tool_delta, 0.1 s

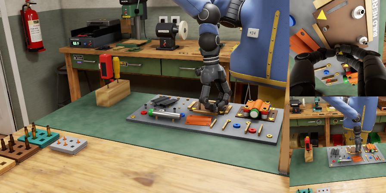R 256 481 1161, 10 99 -11, 81 -2 59, 6, tips 0 -17 159, 15 15 161, -15 8 158. Camera 515, -2 34 94, 100 6 0

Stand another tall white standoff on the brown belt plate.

R500500500500500500504t500497500i500502500m500503500
